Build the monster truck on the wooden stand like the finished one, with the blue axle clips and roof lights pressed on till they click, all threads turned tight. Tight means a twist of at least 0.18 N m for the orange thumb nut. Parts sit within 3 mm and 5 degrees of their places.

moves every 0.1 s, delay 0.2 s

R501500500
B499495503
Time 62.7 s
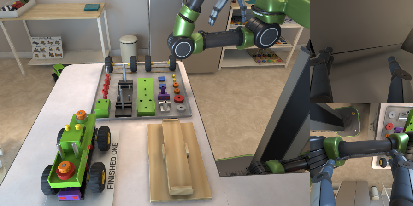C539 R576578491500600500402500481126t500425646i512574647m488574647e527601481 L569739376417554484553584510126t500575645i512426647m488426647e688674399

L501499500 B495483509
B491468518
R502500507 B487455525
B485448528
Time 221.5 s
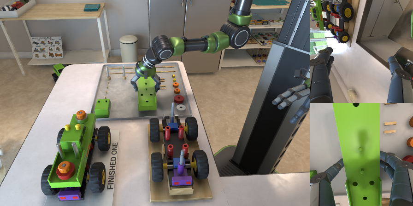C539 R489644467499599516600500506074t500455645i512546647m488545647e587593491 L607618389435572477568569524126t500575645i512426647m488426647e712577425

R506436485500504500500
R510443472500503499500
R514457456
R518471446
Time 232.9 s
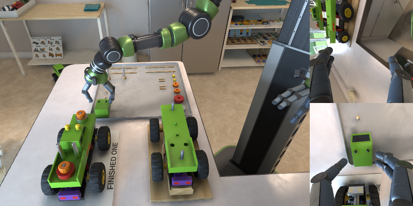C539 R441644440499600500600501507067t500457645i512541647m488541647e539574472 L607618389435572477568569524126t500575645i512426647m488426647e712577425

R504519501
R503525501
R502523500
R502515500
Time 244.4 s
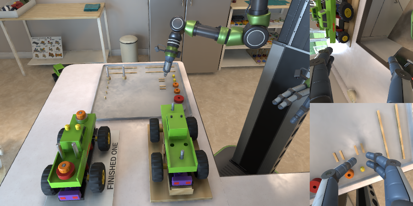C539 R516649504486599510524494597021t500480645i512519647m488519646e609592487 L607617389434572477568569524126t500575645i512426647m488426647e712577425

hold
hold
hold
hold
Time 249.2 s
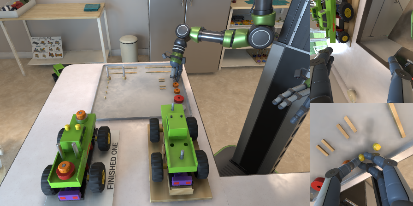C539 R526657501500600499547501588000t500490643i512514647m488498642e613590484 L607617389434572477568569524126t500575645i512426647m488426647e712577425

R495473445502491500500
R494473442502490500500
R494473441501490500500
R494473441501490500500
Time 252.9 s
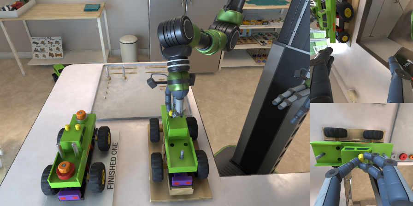C539 R514612383496600508480491598000t500489644i512513646m488498642e565583460 L607618389435572477568569524126t500575645i512426647m488426647e712577425

R501501501
hold
hold
hold
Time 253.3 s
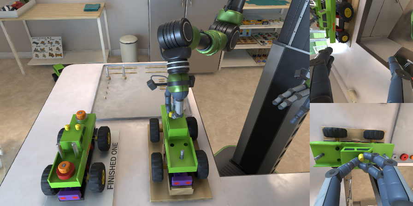C539 R514613383496600508480491598000t500489644i512513646m488498642e565583460 L607618389434572477568569524126t500575645i512426647m488426647e712577425

hold
R501503501
R501505502
R501508502
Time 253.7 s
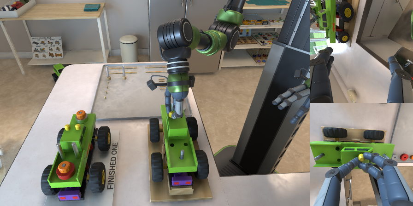C539 R514613383496600508480491598000t500489644i512513646m488498642e565583460 L607618389435572477568569524126t500575645i512426647m488426647e712577425

R501509502
R501509502
hold
hold
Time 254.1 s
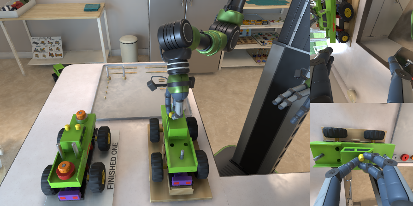C539 R514614383495600507480492598000t500489644i512512646m488498642e565583460 L607617389434572477568569524126t500575645i512426647m488426647e712577425

hold
hold
hold
hold
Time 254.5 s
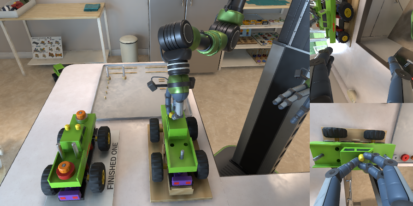C539 R514615383495600507480492598000t500489644i512512646m488498642e565583460 L607618389434572477568570524126t500575645i512426647m488426647e712577425

R501508502500500499500
R500509502500500498500
R500510503499500498500
R500511503499500498500
Rt500515493i500484495
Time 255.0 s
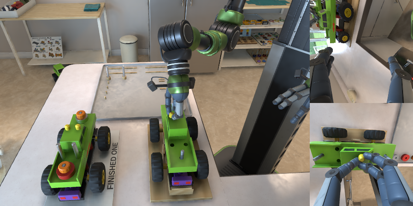C539 R514615383495600507480492598000t500490644i512512645m488498642e565584461 L607618389434572477568570524126t500575645i512426647m488426647e712577425

hold
hold
hold
hold
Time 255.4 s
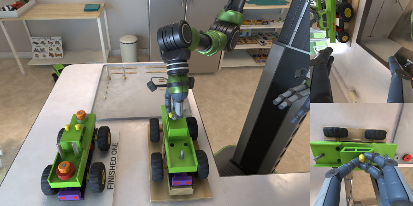C539 R514615383496600505480494598000t500491643i512514646m488498642e565584461 L607618389434572477568570524126t500575645i512426647m488426647e712577425

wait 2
R500511503502499498500t500518491i500480492m500493496
R500512503t500519490i500479491m500492496
R500513503503500498500
R500514503
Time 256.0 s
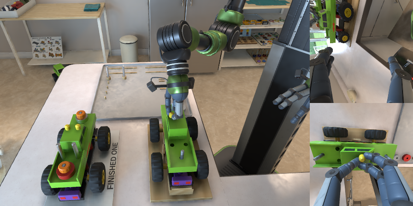C539 R514615383496600506480493598000t500491643i512514646m488498642e565584461 L607617389434572477568570524126t500575645i512426647m488426647e712577425

hold
hold
hold
hold
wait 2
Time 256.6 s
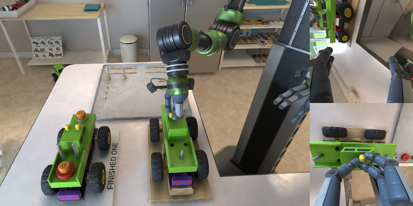C539 R515615383497600508480492598000t500492642i512514645m488497642e565583460 L607617389434572477568570524126t500575645i512426647m488426647e712577425

hold
R500506502501500499500t500509496i500488497m500496498
R500501501500500500500t500501500i500499500m500499500
R500499501t500499500i500501500m500501500
R500499501t500498500i500502500m500503500
R501498501t500497500i500503500m500504500
R501496501m500503500
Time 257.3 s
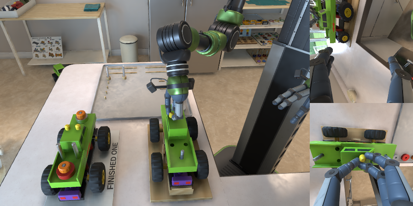C539 R514615383497600508480492598000t500490642i512516646m488498642e565583460 L607618389435572477568569524126t500575645i512426647m488426647e712577425

R501490500501500500500
R500485497503500500500t500498501i500499500m500510502
R499487491507500500500t500497502i500498500m500513503
R498493487509500500500t500496502m500513503
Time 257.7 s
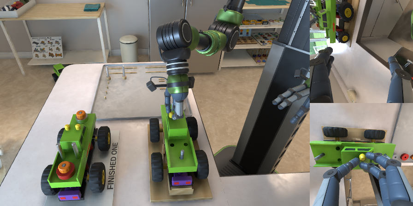C539 R514613383497600508480491598006t500487642i512519646m488502642e565583460 L607617389434572477568569524126t500575645i512426647m488426647e712577425

Rt500496502m500508503
R500499495t500497501i500500501m500505502
Rt500498501i500501500
hold
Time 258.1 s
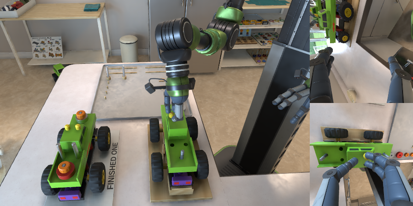C539 R514611379497599517480483596016t500483645i512517646m488515646e561579453 L607618388435572477568569524126t500575645i512426647m488426647e712577425

R501499502500500500500
hold
hold
hold
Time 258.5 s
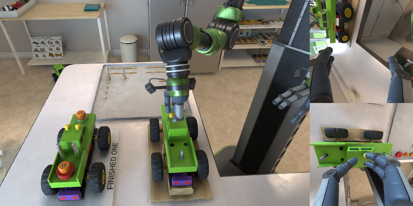C539 R514611379497598517480483596018t500482646i512518646m488517647e561579453 L607617389434572477568569524126t500575645i512426647m488426647e712577425

R500503502
R501506502
R501509503
R501510502m500501500
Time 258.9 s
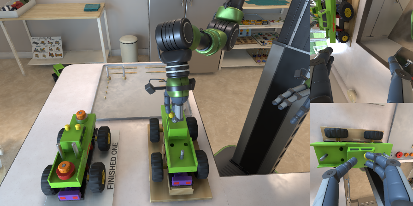C539 R514611379497598517480482596018t500482646i512518646m488517647e561579452 L607618388435572477568569524126t500575645i512426647m488426647e712577425

R501515502i500500501
R501518502
R502518502m500502502
R502513502
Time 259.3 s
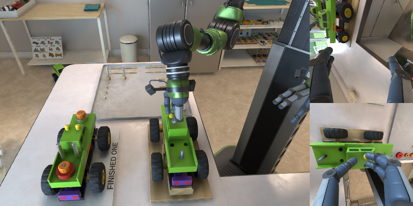C539 R514613379496598517480482596018t500482646i512518646m488516645e561579453 L607617389434572477568570524126t500575645i512426647m488426647e712577425

R501501502i500499502
R500488502m500503503
R499483506i500499502
R498481510m500502501
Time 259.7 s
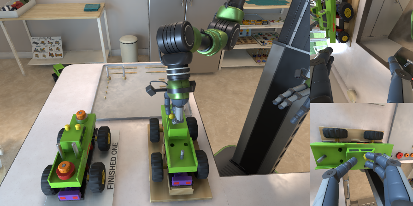C539 R514613379496598518480482596018t500482646i512518646m488516646e562579453 L607618389434572477568570524126t500575645i512426647m488426647e712577425

R500487511i500500499m500499499
hold
hold
hold
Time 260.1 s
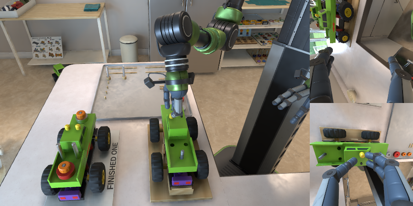C539 R513607382497598517480482596019t500482646i512517647m488518647e561579453 L607618388434572477568569524126t500575645i512426647m488426647e712577425

hold
hold
hold
R501499502
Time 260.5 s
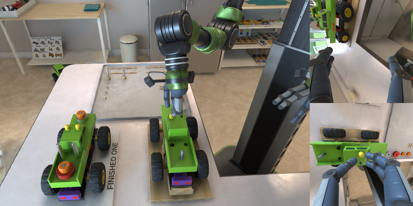C539 R513607382497598517480482596018t500482646i512517646m488517647e561579453 L607618388435572477568569524126t500575645i512426647m488426647e712577425

hold
R501499502
hold
hold
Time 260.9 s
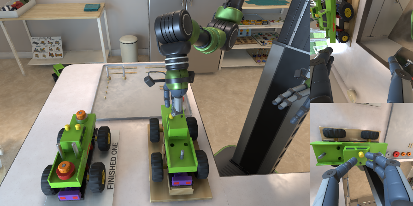C539 R513607382497598517480483596018t500482646i512517646m488517647e561579454 L607617389434572477568569524126t500575645i512426647m488426647e712577425

R501496510499501500500
R502494521499503501500t500498500i500502500m500502500
R504500539498506500500
R506510553498508500500
R506518562497509500500
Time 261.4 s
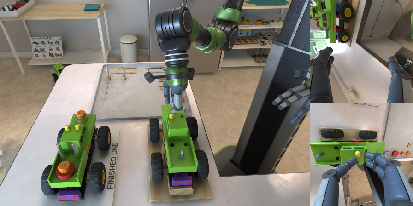C539 R513606386497599516482483597020t500481646i512518646m488518647e562580455 L607618388435572477568569524126t500575645i512426647m488426647e712577425

R506521565498510500500
R506522565498510499500
R507522564498510499500
R507522564498510500500
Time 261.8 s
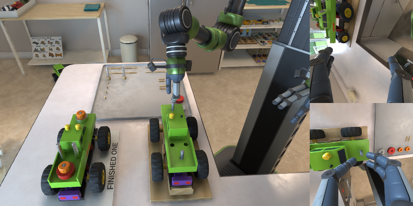C539 R515613410499599513494487599022t500480646i512519646m488519647e572590475 L607617389434572477568569524126t500575645i512426647m488426647e712577425

R507521564498510500500
R507521564498509500500
R507521564498509500500
R507522564498510501500
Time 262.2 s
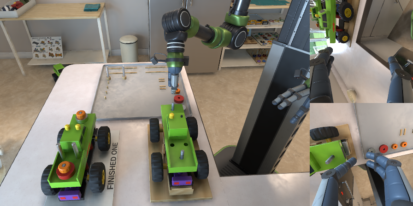C539 R517620429501599510505490599022t500480646i512519646m488519647e582593486 L607618389435572477568569524126t500575645i512426647m488426647e712577425

R507522564498510501500
R507522564498510501500
R507521564498510500500
R507521563498510500500
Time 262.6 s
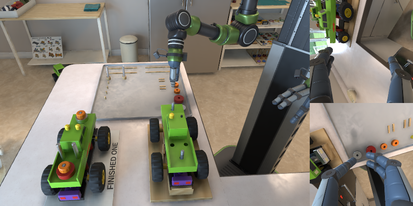C539 R519628452501600506517493598022t500480646i512519646m488519647e597593496 L607617389434572477568569524126t500575645i512426647m488426647e712577425

R507521563498510501500
R506522563499509501500
R506522564499509501500
R506522564499510501500
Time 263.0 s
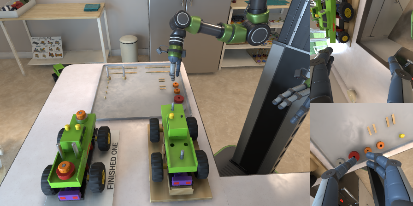C539 R522635474501600503529497596022t500480646i512519646m488519647e610592495 L607617389434572477568569524126t500575645i512426647m488426647e712577425

R506522564498510501500
R506522564498510501500
R506522561499509501500
R504524548500507500500
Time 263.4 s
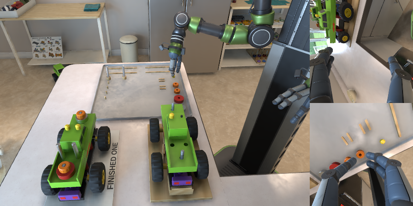C539 R524643497500600500540500592022t500480646i512519646m488519647e613591487 L607617389434572477568569524126t500575645i512426647m488426647e712577425

R503524532500504500500
R501517517
R500508507501501500500
hold
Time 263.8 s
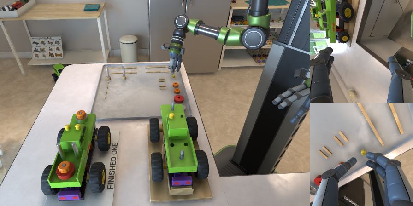C539 R525651512499600498547502588022t500480646i512519646m488519647e607592484 L607617389434572477568569524126t500575645i512426647m488426647e712577425

hold
hold
hold
hold
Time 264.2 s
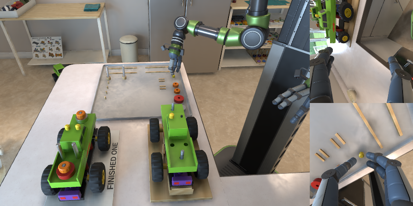C539 R525652513499600499548501588022t500480646i512519646m488519647e607592484 L607617389434572477568569524126t500575645i512426647m488426647e712577425

hold
hold
R500501500
hold
R500500499
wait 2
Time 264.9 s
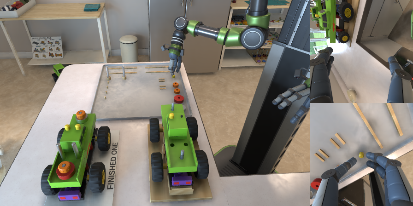C539 R525652513499600499548501588022t500480646i512519646m488519647e607592484 L607617389434572477568569524126t500575645i512426647m488426647e712577425

hold
R502506499
R504512499
R504516499500500499500
R502515499
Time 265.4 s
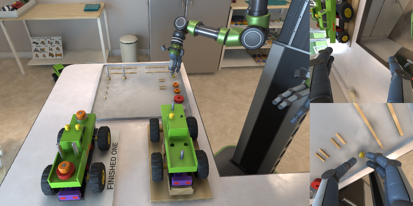C539 R525653513499600499548501588022t500480646i512519646m488519647e607592484 L607617389434572477568569524126t500575645i512426647m488426647e712577425

R501510500
hold
hold
Rt500504500i500496500m500496500
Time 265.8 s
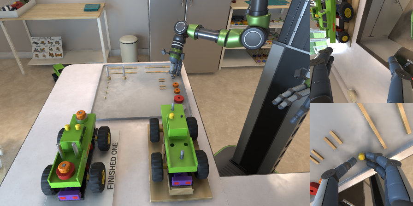C539 R526658512500600499548501588022t500480646i512519646m488519647e607592484 L607617389434572477568569524126t500575645i512426647m488426647e712577425

Rt500505500i500495500m500495500
Rt500505500m500495500
Rt500505500i500495500m500495500
Rt500505500i500495500m500495500
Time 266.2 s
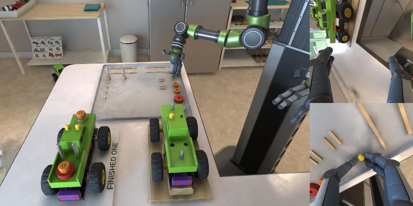C539 R526658512500600499548501588015t500484646i512516647m488516647e607592484 L607617389434572477568569524126t500575645i512426647m488426647e712577425

R500500500t500505500i500495500m500495500
Rt500500499i500500499m500495500
Rt500499499i500500499m500495500
Rm500495500
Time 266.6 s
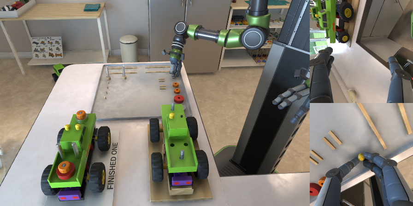C539 R526658512500600499548501588008t500487646i512513647m488510647e607592484 L607617389434572477568569524126t500575645i512426647m488426647e712577425

Rt500508497i500493498m500496498
Rt500516494i500488496m500492495
Rt500520491i500484494m500489493
Rt500517492i500482493
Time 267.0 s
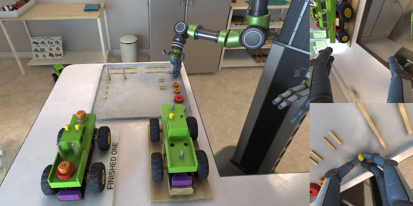C539 R526658512500600499548501588004t500488645i512514647m488504646e607592484 L607617389434572477568569524126t500575645i512426647m488426647e712577425

Rt500514493m500494497
Rt500513494i500480491
hold
hold
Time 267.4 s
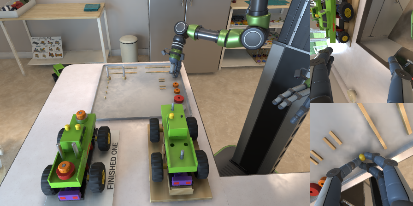C539 R526658512500600499548501588000t500492644i512515647m488499642e607592484 L607618389434572477568569524126t500575645i512426647m488426647e712577425

hold
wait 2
R500492491500499500500
R500484481500497501500
R499477463501494501500
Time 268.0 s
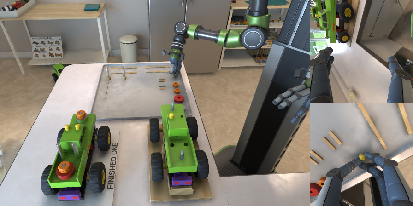C539 R526658512500600499548501588000t500492644i512515647m488499642e607592484 L607617389434572477568569524126t500575645i512426647m488426647e712577425

R499476450502492500500
R499475441502491500500
R499475438502491500500
R499475437501490500500t500512494i500479490m500496498
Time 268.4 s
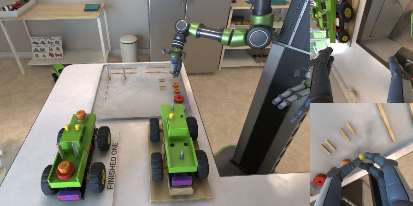C539 R526652502500600500542500591000t500492644i512515647m488499642e612591484 L607617389435572477568569524126t500575645i512426647m488426647e712577425

R498476437501490500500
R498476437501490501500
R498475437501491501500
R498475437501491501500
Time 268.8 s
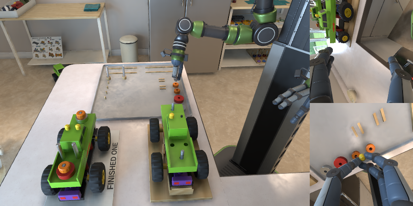C539 R525643480500600504531497595000t500491644i512515647m488499642e617590492 L607617389434572477568569524126t500575645i512426647m488426647e712577425

R498475437501491500500
R499475437501490500500
R499475437502490500500
R499475437502490501500
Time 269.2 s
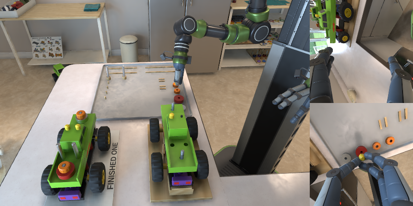C539 R525635458498600506521494598000t500491644i512515647m488499642e610591499 L607617389434572477568569524126t500575645i512426647m488426647e712577425

R498475438502491501500
R498475438501491501500
R499475438501491500500
R499475438501490500500
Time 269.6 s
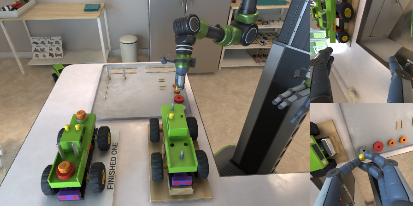C539 R524626436497600509509491599000t500491644i512514647m488499642e595593496 L607618389435572477568569524126t500575645i512426647m488426647e712577425

R500475438501490500500
R499475438501490501500t500512495i500479490
R499475438501491501500
R499475439502491501500
